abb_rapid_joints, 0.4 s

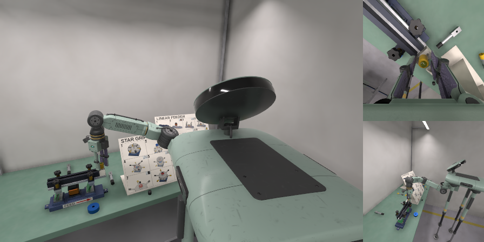R joints -20 110 -77 71 106 -108 -144, 524 491 1028, 0 0 -100, 87 -50 -1, 35. Torso joints 604. Base. Camera -404 288 1580, 92 -21 -33, -21 -98 3
MoveAbsJ [-20.4,109.9,-76.9,71.3,105.7,-107.8,-143.8], vmax, fine, tool0;
g_MoveTo 35.0;
Set_torso [604.5];
Set_base [0.0,0.0,0.0];

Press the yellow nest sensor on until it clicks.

MoveAbsJ [-17.6,113.6,-73.4,74.2,106.1,-106.9,-142.4], vmax, fine, tool0;
g_MoveTo 60.0;
Set_torso [603.5];
